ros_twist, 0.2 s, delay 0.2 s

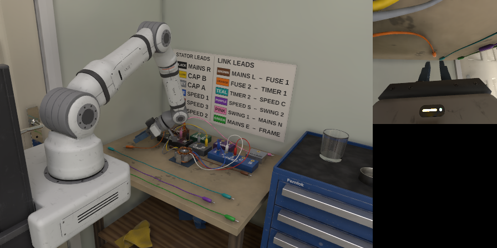R 517 207 50, -42 70 -58, -86 -50 1, 23. Base. Camera -376 -642 602, 78 52 -36, 56 -82 3

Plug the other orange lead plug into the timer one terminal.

twist: {linear: {x: -0.012, y: 0.024, z: -0.061}, angular: {x: 0.00, y: 0.00, z: 0.04}}
gripper: {position: 0.023}
cmd_vel: {linear: {x: 0.000, y: 0.000}, angular: {z: 0.00}}
